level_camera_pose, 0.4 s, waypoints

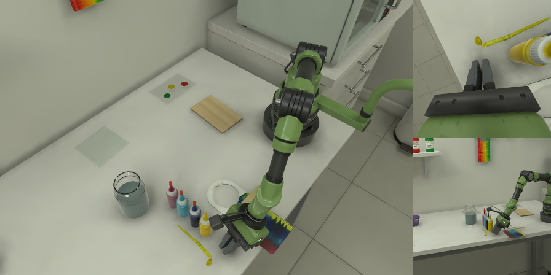R 54 753 287, -47 83 -31, -56 0 83, 6. Camera 775, 0 76 64, 100 0 0
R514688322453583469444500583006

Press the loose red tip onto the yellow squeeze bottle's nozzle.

R512676322453583469444500583005
